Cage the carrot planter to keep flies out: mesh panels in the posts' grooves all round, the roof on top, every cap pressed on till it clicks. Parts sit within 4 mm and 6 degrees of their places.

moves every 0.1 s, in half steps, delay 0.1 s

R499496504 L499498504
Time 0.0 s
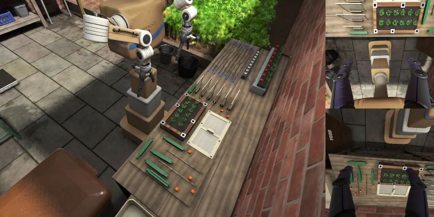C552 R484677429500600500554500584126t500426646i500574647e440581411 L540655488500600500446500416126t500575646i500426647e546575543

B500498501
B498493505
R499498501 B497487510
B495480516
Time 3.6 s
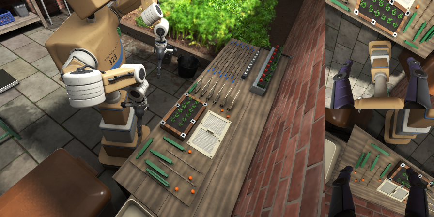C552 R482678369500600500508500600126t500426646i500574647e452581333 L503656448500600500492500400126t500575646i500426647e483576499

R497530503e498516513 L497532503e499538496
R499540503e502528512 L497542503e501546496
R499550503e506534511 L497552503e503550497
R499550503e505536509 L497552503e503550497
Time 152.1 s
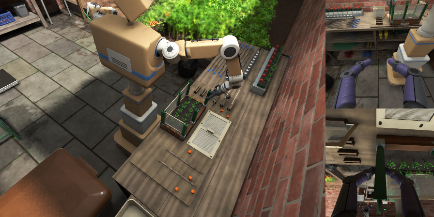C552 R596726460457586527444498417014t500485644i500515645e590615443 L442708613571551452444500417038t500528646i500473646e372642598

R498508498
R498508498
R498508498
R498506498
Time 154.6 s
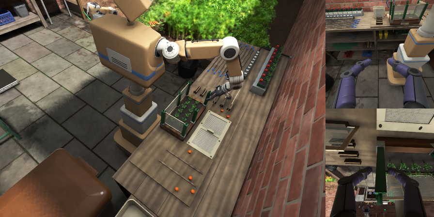C552 R599723458458586527444499417038t500473646i500527647e589614442 L442708613571551452444500417038t500528646i500473646e372642598

R531440480500506498500
R537444480499514496500i500495500
R543460481498530490500t500504500i500495500
R550474484497544486500t500504499i500493498
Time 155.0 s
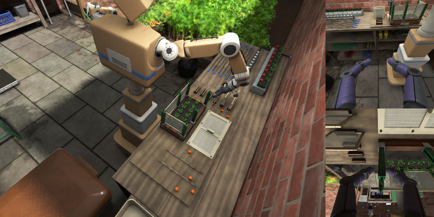C552 R607713455465588531435500424028t500477646i500522647e586608437 L442708613571551452444500417038t500528646i500473646e372642598

R548484486497554486500t500515495i500477491
R546492487498560488500t500504499i500492498
R541500490500562492500t500512496i500483493
R536506495503564493500t500493503i500511505
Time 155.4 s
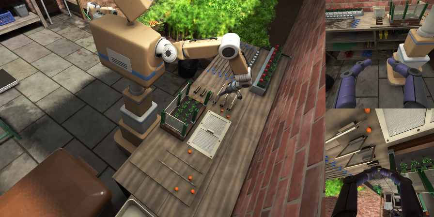C552 R618711452487591540410506458004t500487643i500508642e583606428 L442708613571551452444500417038t500528646i500473646e373642598

R529512502504566497500
R521520512504568501500
R514528532505568503500e500514488
R510532551507568507500e505520495
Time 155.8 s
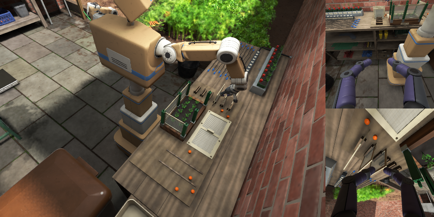C552 R624716456508589544400506506020t500481646i500518647e581608422 L442708613571551452444500417038t500528646i500473646e373642598

R505530578508566509500
R501524600507562507500i500501500
R501512606507550503500
R504500593506536499500
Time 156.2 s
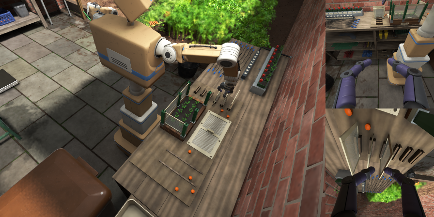C552 R626722475523588542412500548022t500480646i500519647e583615422 L442708613571551452444500417038t500528646i500473646e373642598

R505498564504522497500
R503502536502512498500
hold
R498498502
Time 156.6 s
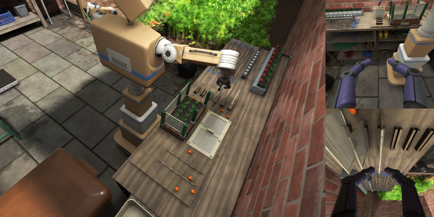C552 R627723485528587541418500557022t500480646i500519647e585621423 L442708613571551452444500417038t500528646i500473646e372642598

hold
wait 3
R497496496
R497496495
hold
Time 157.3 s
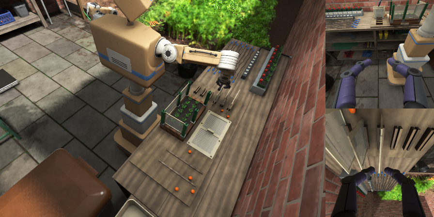C552 R627722485528587541418500557022t500480646i500519647e585621423 L442708613571551452444500417038t500528646i500473646e372642598

hold
R498498498
R498510498
R498524498e504528499
R498534498502502498500e504538497
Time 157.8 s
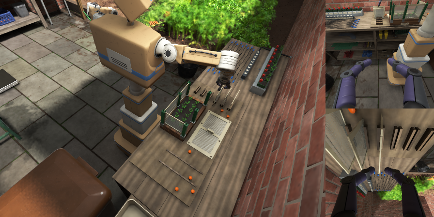C552 R627724485528587541418500557022t500480646i500519647e585623422 L442708613571551452444500417038t500528646i500473646e372642598

R500538498t500504500i500495500e504538501
R499532496
R497524496t500504500i500495500
R498510498t500504500i500494500
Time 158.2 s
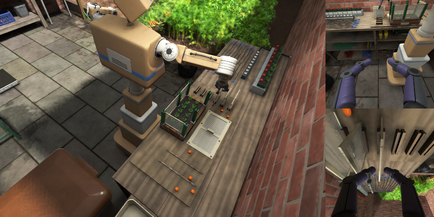C552 R627732485529586541418500558015t500484646i500515647e586630423 L442708613571551452444500417038t500528646i500473646e372642598

Rt500504500i500495500
Rt500504500i500494500
Rt500504500i500494499
Rt500504500i500494499
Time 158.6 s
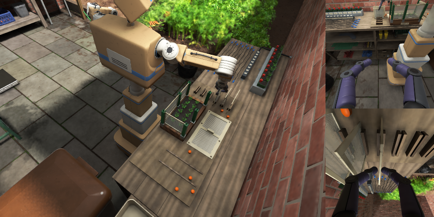C552 R627734485529586541418500558005t500488646i500510647e586630424 L442708613571551452444500417038t500528646i500473646e372642598

Rt500504500i500495500
Rt500507497i500489495
Rt500521487i500469479
R498494498t500533476i500454459
R500482498t500535473i500452454
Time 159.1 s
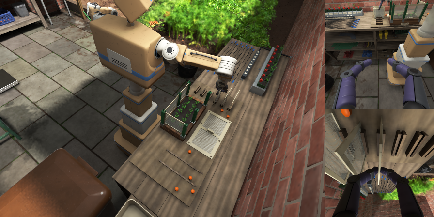C552 R627733485529586541418500558000t500491645i500506646e586630424 L442708613571551452444500417038t500528646i500473646e372642598

R497468496t500535474
R496454499
R496444499t500534475
R492434500498492500500
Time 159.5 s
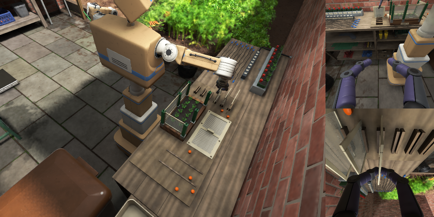C552 R627728485529586541418500558000t500493644i500506646e585629420 L442708613571551452444500417038t500528646i500473646e372642598

R479418506494476501500
R465408511490460502500
R451410512490446502500
R442418507490436502500
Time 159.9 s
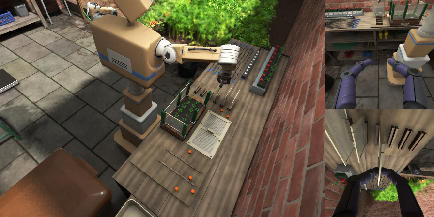C552 R623712486522588542410502544000t500493644i500506646e583611424 L442708613571551452444500417038t500528646i500473646e372642598

R435422503490430502500
R436428494491432504500
R435430489493430505500
R431434483495430505500
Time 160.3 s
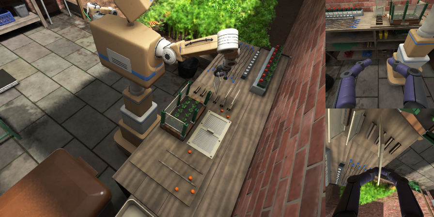C552 R608695486499591541400502493000t500493644i500506646e574593427 L442708613571551452444500417038t500528646i500473646e372642598

R428434476497430507500e469444518
R426436466500430508500e468452513
R425438460502432512500e470470494
R422446456507434513500e476488480
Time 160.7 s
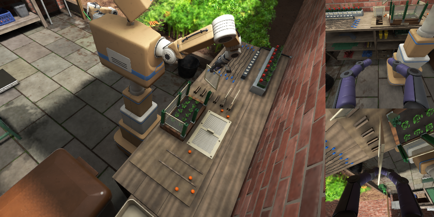C552 R593681480477591533415498447000t500493644i500506646e567583427 L442708613571551452444500417038t500528646i500473646e373642598

R427462460509440513500e486498478
R438484465509452513500e497506486
R461506477506468509500e509510496
R482516489503484505500e515510505
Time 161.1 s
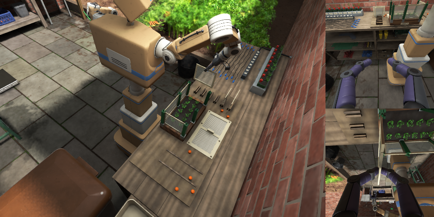C552 R579675473459587526441496419000t500493644i500506646e564584423 L441708613571551452444500417038t500528646i500473646e373642598

R493512495
hold
hold
hold
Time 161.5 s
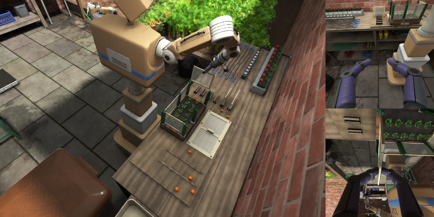C552 R578678472456586525445496417000t500493644i500506646e565584423 L442708613571551452444500417038t500528646i500473646e373642598

R499498496
R501498496502500500500
R501502496
R499506496
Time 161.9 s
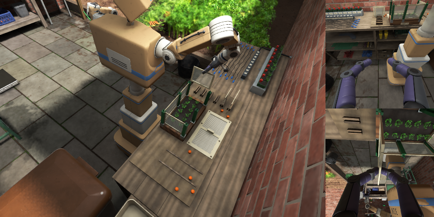C552 R578678472456586525445497417000t500493644i500506646e566585423 L442708613571551452444500417038t500528646i500473646e373642598

R498508498
R498508498
R500508498
R500510498
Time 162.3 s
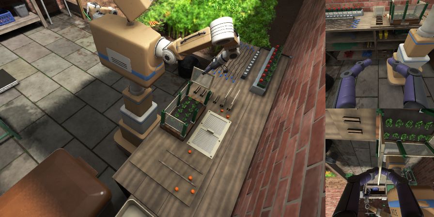C552 R578680471456586525445497417000t500493644i500506646e567586423 L442708613571551452444500417038t500528646i500473646e373642598

R498510498
R497508496
R499508496
R500508498
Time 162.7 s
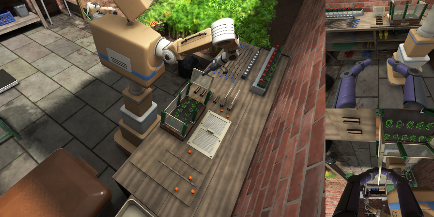C552 R578682471456586525445497417000t500493644i500506646e568587423 L442708613571551452444500417038t500528646i500473646e373642598

R498508498
R498508498
R498508498
R500508498
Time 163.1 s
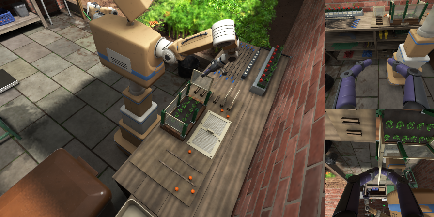C552 R578684471456586525445496417000t500493644i500506646e569588423 L442708613571551452444500417038t500528646i500473646e373642598

R500506498
hold
hold
hold
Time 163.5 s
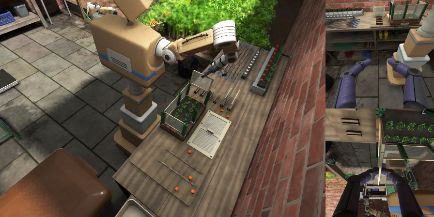C552 R578686471456586525445497417000t500493644i500506646e570589423 L442708613571551452444500417038t500528646i500473646e373642598

R498510498
R498524498
R498546498
R500562498
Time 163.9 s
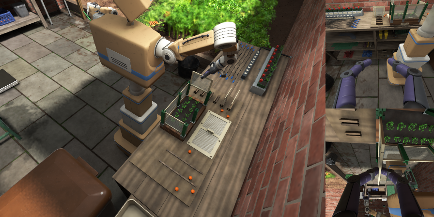C552 R578691472456586525445496417000t500493644i500506646e573592424 L442708613571551452444500417038t500528646i500473646e373642598

R499570496
R499570496
R497570496
R498566498
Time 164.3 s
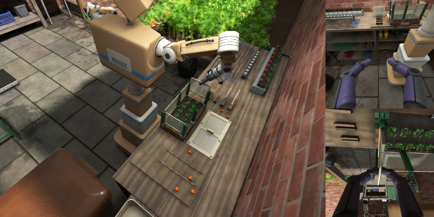C552 R578705471456586525445496417000t500493644i500506646e578600424 L442708613571551452444500417038t500528646i500473646e373642598

R500550498
R500536498
R498522498
R498514498t500527483i500460468
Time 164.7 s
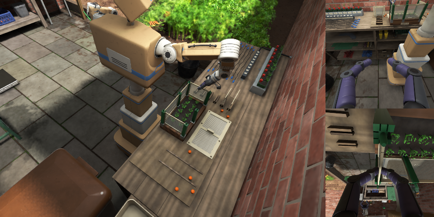C552 R578716471456586525445496417000t500493644i500506646e583610425 L442708613571551452444500417038t500528646i500473646e372642598

R498506498t500510495i500484492
Rt500499500i500501500
Rt500497500i500503500
Rt500496500i500504500
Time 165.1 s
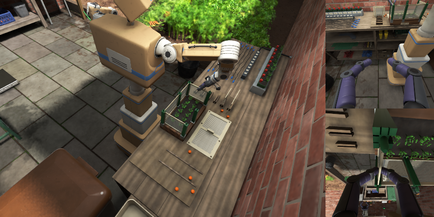C552 R578717471456586525445497417000t500491645i500507646e584611425 L442708613571551452444500417038t500528646i500473646e372642598

Rt500489501i500512500
Rt500489501
Rt500494501i500508500
hold
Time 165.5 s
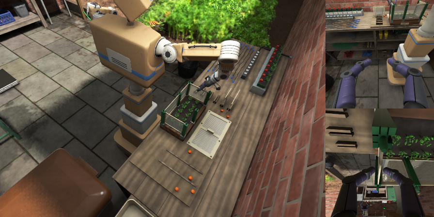C552 R578717471456586525445497417021t500480646i500517646e584611425 L442708613571551452444500417038t500528646i500473646e373642598

Ri500501500
hold
hold
R500486498
R500470498
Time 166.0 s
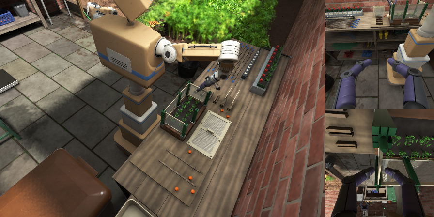C552 R578717471456586525445497417022t500480646i500519646e583610425 L442708613571551452444500417038t500528646i500473646e373642598

R502452498500502500500
R506444499500508498500
R529456500497522495500
R551476500496538493500
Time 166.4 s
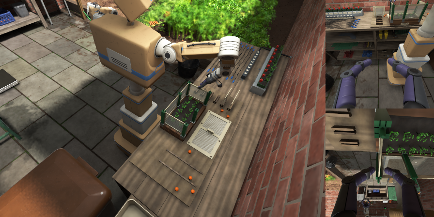C552 R580707472459587527441497419022t500480646i500519646e579603423 L442708613571551452444500417038t500528646i500473646e373642598

R569496500496552491500
R580504502496560491500
R582510502496562491500
R580512502498562492500
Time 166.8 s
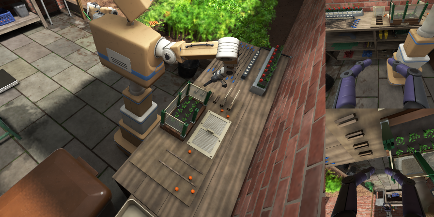C552 R596707473476590537415499447022t500480646i500519646e578606418 L442708613571551452444500417038t500528646i500473646e373642598

R578514505501564494500
R578516503501564496500
R578520503503564495500
R578522503505564497500
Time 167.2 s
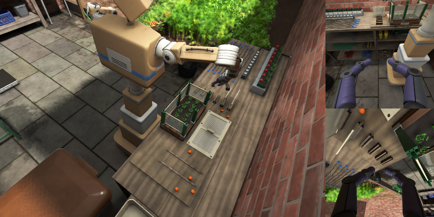C552 R613711474498590543400502491022t500480646i500519646e579613415 L442708613571551452444500417038t500528646i500473646e373642598

R580524504506566499500
R578526505508564498500
R570528504508560498500
R558528503508550498500
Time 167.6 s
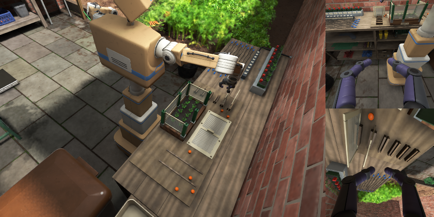C552 R631717475519588543407502537022t500480646i500519646e581624415 L442708613571551452444500417038t500528646i500473646e373642598

R539526502506536499500
R523520502504520499500
R508512498502510500500
hold
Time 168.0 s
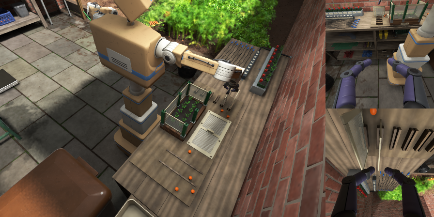C552 R639722475528587541418500557022t500480646i500519646e582632416 L442708613571551452444500417038t500528646i500473646e372642598

R496496499500500498500
hold
hold
R498512500500498500500
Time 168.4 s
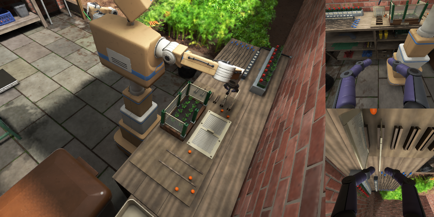C552 R639722476529587541418500558022t500480646i500519646e582632416 L442708613571551452444500417038t500528646i500473646e372642598

R498526500
R496536501
R496538501500498498500t500505500i500496500
R496534501
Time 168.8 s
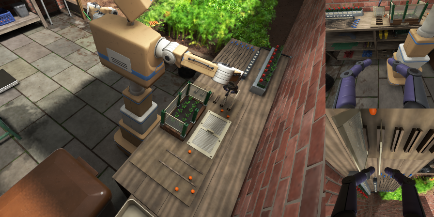C552 R639729476528587541418500557022t500480646i500519646e583639417 L442708613571551452444500417038t500528646i500473646e373642598

R498524498500500500500t500505500i500496500
R498510498t500505500i500496500
Rt500505500i500496500
Rt500505500i500496500
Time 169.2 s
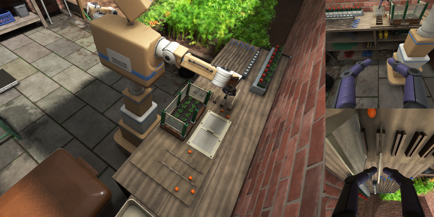C552 R639734476528587541418500557011t500487646i500514646e583642417 L442708613571551452444500417038t500528646i500473646e372642598

Rt500505500i500496500
Rt500505500i500496500
R498498498t500504500i500496500
Rt500506497i500491496
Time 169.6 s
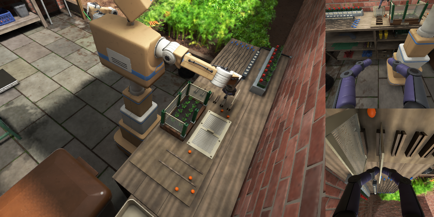C552 R639733476528587541418500557001t500493646i500511647e583642417 L442708613571551452444500417038t500528646i500473646e372642598

Rt500520487i500469481
R498496498t500532476i500455463
R498482498t500535472i500452456
R498468498t500534474i500452457
R498448498
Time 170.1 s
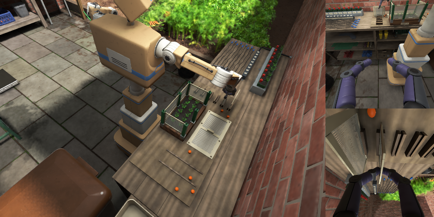C552 R639732476528587541418500557000t500496644i500509645e583640417 L442708613571551452444500417038t500528646i500473646e373642598

R496432499t500533475
R498412498
R498400498
R498386498
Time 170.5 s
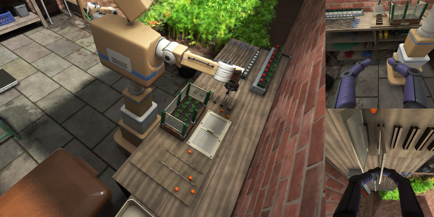C552 R640717476529587541418501557000t500496644i500509645e582626415 L442708613571551452444500417038t500528646i500473646e373642598

R498376498e483418497
R496382499
R496400499
R498426498
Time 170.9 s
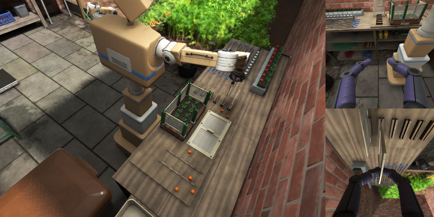C552 R639693476529587541418501557000t500496644i500509645e578611414 L442708613571551452444500417038t500528646i500473646e373642598

R498454498
R500478498
R498492498
hold
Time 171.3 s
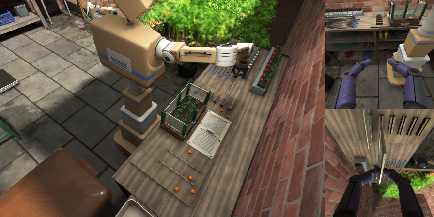C552 R639685476529587541418500557000t500496644i500509645e576608414 L442708613571551452444500417038t500528646i500473646e373642598

hold
hold
B504502495
B510506486
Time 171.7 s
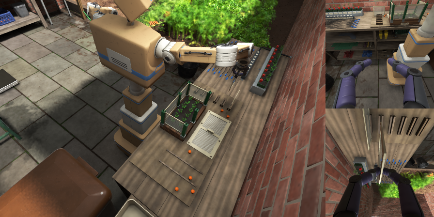C552 R639685476529587541418500557000t500496644i500509645e576608414 L442708613571551452444500417038t500528646i500473646e373642598

B518510477
B525514468
B532518459
B538520452
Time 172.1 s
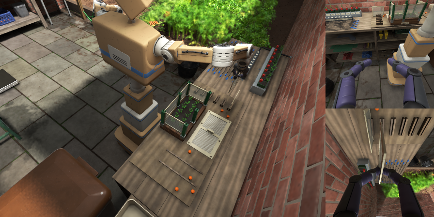C552 R639685471532587538423500564000t500496644i500509645e571608416 L455708625566551446436500423038t500528646i500473646e385642617

B543522446
B546524442
B547525440
B546524441
